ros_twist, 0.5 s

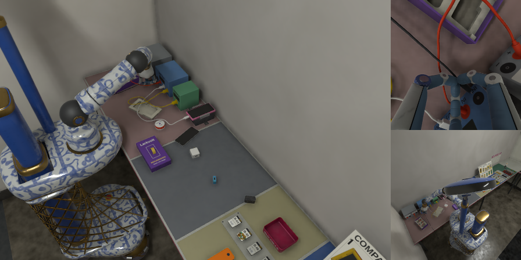R 524 375 32, 8 24 -97, 96 22 14, 1, tips 0 -5 133, 11 6 133, -7 3 133. Base. Camera 26 -1039 1180, 35 59 -73, 86 -51 0

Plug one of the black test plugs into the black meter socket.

twist: {linear: {x: 0.004, y: 0.001, z: -0.001}, angular: {x: 0.00, y: 0.00, z: 0.00}}
gripper: {position: 0.000}
thumb: {thumb_x: 0.000, thumb_y: 0.000, thumb_z: 0.000}
index: {index_x: 0.000, index_y: 0.000, index_z: 0.000}
middle: {middle_x: 0.000, middle_y: 0.000, middle_z: 0.000}
cmd_vel: {linear: {x: 0.000, y: 0.000}, angular: {z: 0.000}}
